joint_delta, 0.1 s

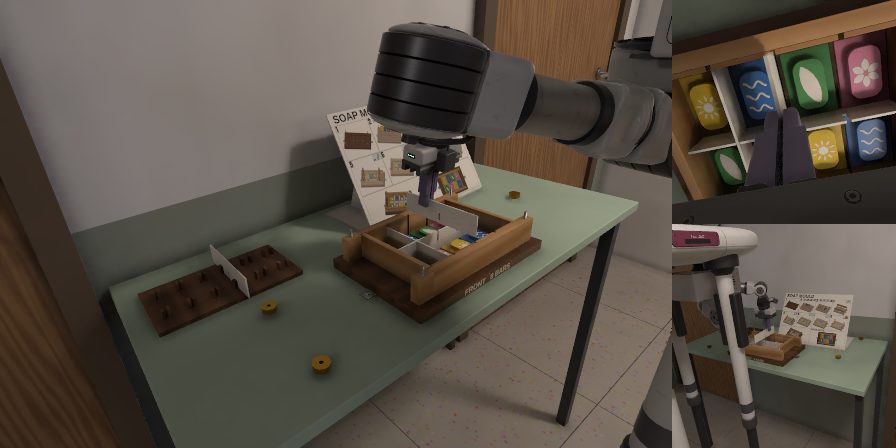R joints -80 105 87 140 84 77 -59, 576 45 122, 12 -1 -99, -2 -100 0, 2. Torso joints 638. Base. Camera 77 634 445, 73 -53 -44, -61 -79 -7

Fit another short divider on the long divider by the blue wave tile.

R501498507501507497498498 B500500500
